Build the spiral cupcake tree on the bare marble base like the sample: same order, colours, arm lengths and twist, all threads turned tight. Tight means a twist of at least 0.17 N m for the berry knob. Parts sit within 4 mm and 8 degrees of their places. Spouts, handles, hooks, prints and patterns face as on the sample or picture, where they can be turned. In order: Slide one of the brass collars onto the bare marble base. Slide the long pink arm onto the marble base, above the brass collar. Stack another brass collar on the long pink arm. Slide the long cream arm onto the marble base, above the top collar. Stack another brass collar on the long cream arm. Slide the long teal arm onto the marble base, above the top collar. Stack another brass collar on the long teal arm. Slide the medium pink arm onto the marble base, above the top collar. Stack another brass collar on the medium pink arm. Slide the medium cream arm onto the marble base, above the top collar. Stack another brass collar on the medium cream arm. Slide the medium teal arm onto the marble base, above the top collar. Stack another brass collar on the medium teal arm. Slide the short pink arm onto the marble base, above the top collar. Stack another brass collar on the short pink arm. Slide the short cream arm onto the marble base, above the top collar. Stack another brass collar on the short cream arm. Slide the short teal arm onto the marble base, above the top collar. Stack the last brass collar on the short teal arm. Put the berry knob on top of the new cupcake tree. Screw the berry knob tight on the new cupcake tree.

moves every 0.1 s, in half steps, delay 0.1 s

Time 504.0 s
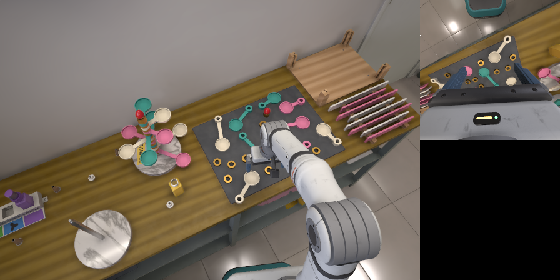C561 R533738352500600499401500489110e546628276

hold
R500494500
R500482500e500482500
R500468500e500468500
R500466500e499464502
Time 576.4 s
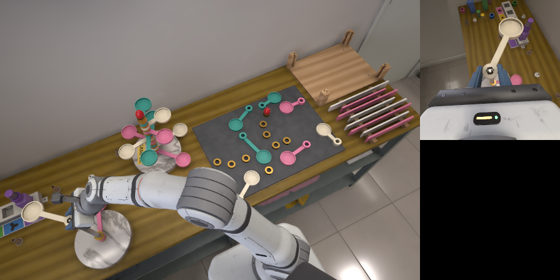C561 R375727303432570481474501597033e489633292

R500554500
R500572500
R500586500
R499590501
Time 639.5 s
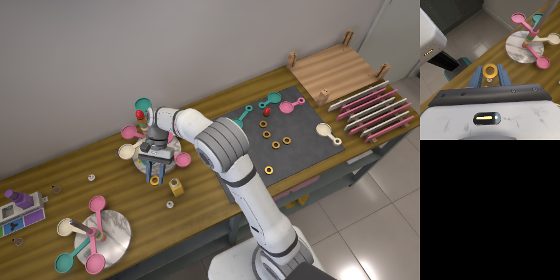C561 R435737338485571431402501521033e496641324

R406456446
R406458446
R405458447
R405458447499502501500
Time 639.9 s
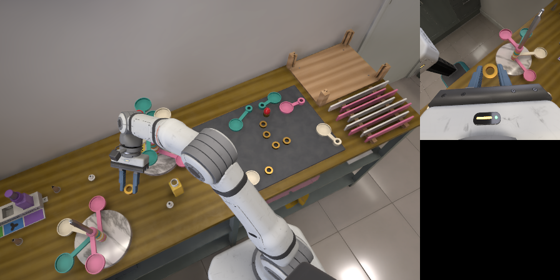C561 R416729327485571431402501521033e490642318

R406460446
R406462446
R405462444
R405466444
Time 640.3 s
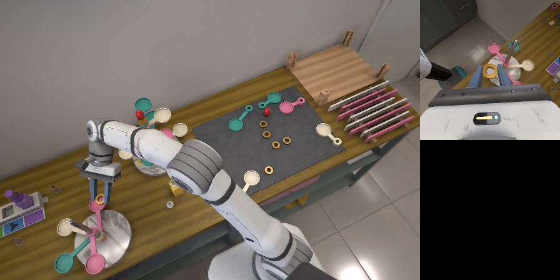C561 R397721316485571431402501522033e482645313

R409470445
R416478449499502501500
R440496459
R463514472
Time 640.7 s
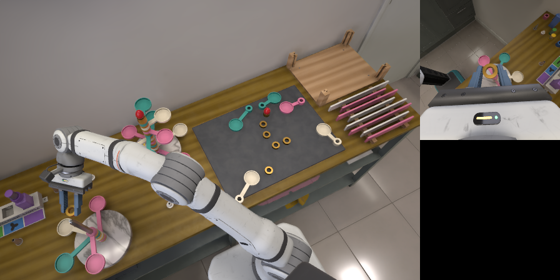C561 R382716307485571431402501522033e472652309

R486520485
R495518493
hold
hold
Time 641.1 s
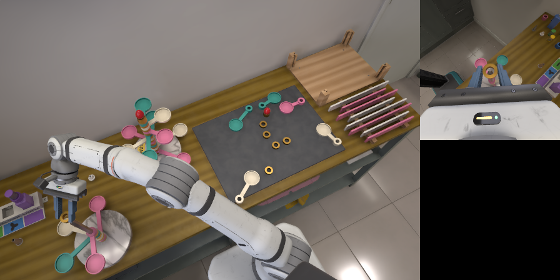C561 R377719303484570431403500523033e469655308

hold
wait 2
R501510496
R501520493
R501526493
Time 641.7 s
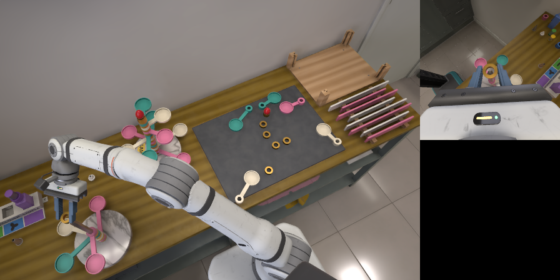C561 R377721302484570431403500523033e468655308

R501526496
R501528499
R500528500
R500530500
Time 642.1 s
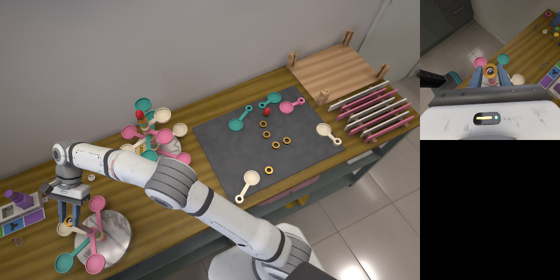C561 R377725302484570431403500523033e468656308

R500538500
R501556501
R500574500
R500588500
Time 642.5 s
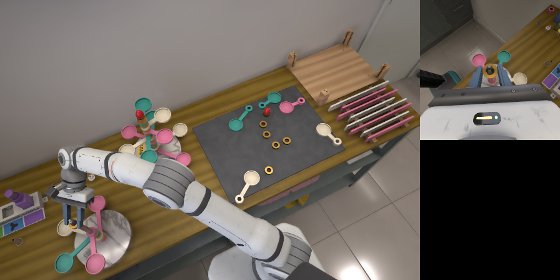C561 R377735302484570431403500523033e466658308

R500592500
R501592501
R500588500
R500572500
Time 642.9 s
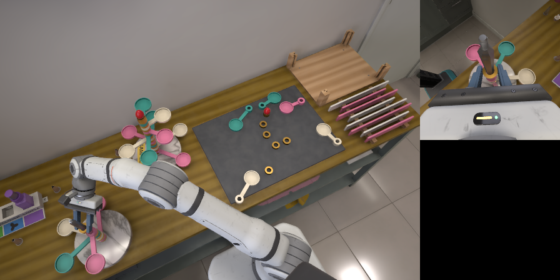C561 R377751302484570430403500523033e461666311

R501554499
R500532500
R500518500
hold
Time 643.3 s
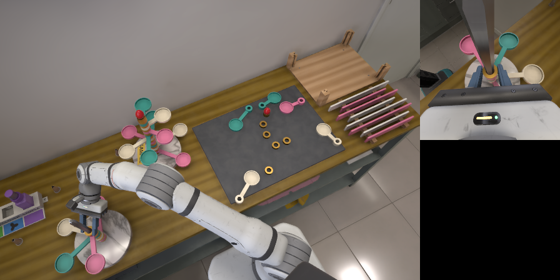C561 R377763302484570431403500523033e458671312

hold
hold
R501502499501500499512
hold
hold
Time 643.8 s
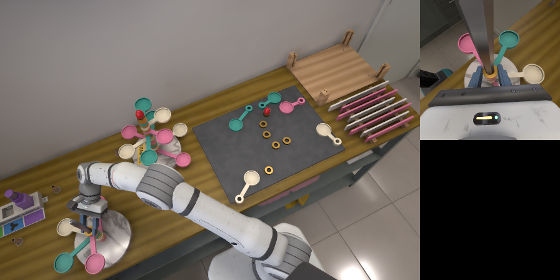C561 R377764302484570431403500523035e458672312

hold
R501500501
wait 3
R504488517
R509476535
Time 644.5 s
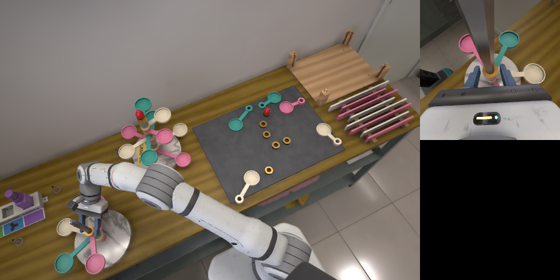C561 R377764302484571431403501523045e458672312

R516466554
R524466560500500500503
R551470560503498500500
R582480555506496500500
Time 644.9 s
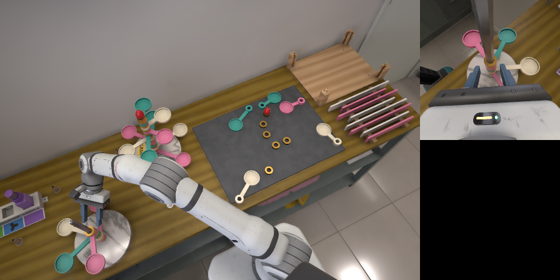C561 R380759311484571431403501523045e461670316

R605488548506494500500
R611496541507492498500
R612500536508492497500
R614502532508492497500
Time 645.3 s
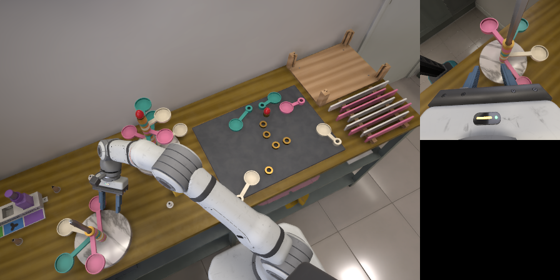C561 R398756321486573433402500520048e471660320

R616502529507492498500
R616504529507492498500
R616504526507492498500
R617504522507490498500
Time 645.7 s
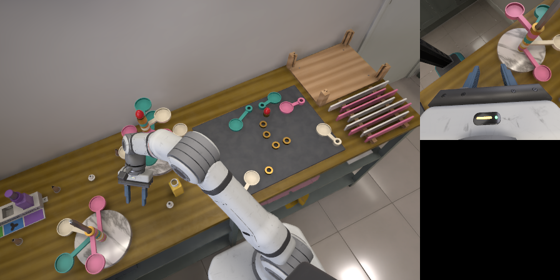C561 R418756326490576436401500516048e482650322

R617506519504490498500
R619510518504490498500
R618514515501488499500
R617518511499488499500
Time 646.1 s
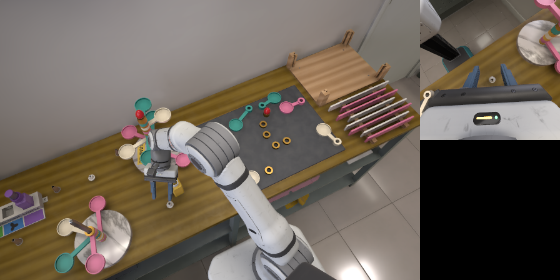C561 R444758331494579439400500509048e492643323

R615524509496490499500
R614528511496492499500
R615530512496492499500
R613530512493492499500
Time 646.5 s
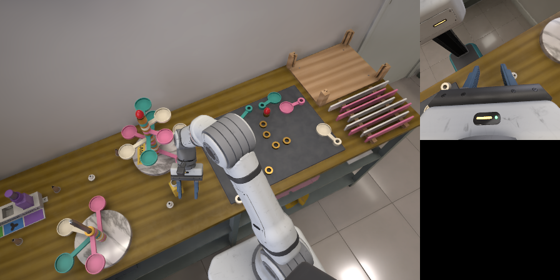C561 R464761333498578437400500503048e501641327

R611534514493492499500
R611536517493492499500
R610540515493494499500
R607542515493494499500
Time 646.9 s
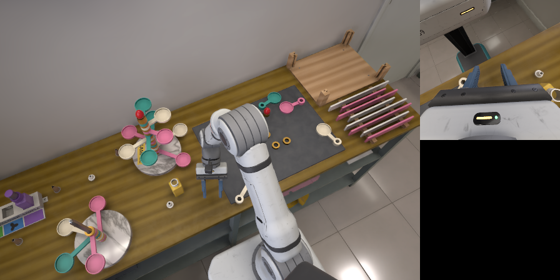C561 R489768336501574433400499497048e509643336

R600548514494494497500
R587552514494496497500
R559552510
R530548505499498499500
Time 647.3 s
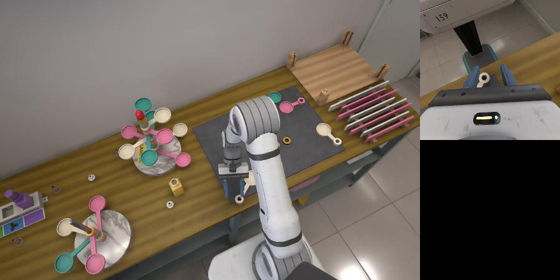C561 R509777339504571430400500495048e518650346

R509536502
R501522501
R500510500
R500504500
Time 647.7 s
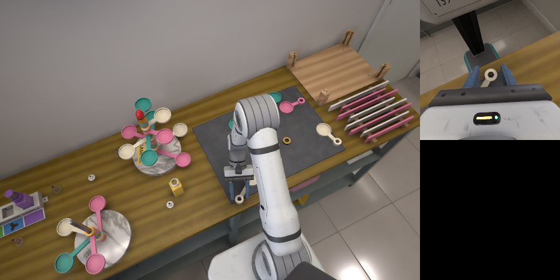C561 R513785339504570429400500494048e519656352

hold
hold
hold
R500514500
R500528500
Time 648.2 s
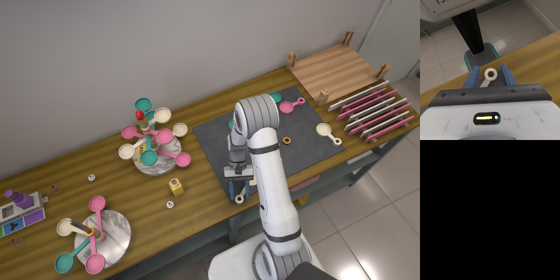C561 R513785339505570429400500494048e518656352

R500538500
R500536500
R500528500
R500518500
